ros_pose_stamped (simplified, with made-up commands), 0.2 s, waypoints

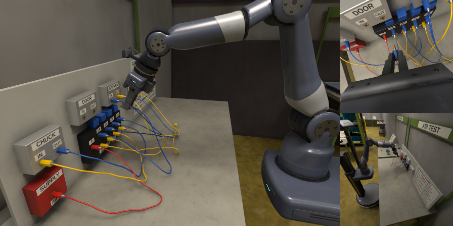R 645 96 244, 49 -3 -87, -5 -100 1, 13. Base. Camera 374 671 458, 21 -91 -37, -97 -22 0
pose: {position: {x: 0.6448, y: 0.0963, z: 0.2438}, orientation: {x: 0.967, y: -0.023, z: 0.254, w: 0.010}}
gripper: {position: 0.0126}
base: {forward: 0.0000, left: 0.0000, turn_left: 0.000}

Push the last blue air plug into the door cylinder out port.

pose: {position: {x: 0.6914, y: 0.1138, z: 0.2339}, orientation: {x: 0.966, y: -0.003, z: 0.257, w: 0.002}}
gripper: {position: 0.0004}
base: {forward: 0.0000, left: 0.0001, turn_left: 0.000}
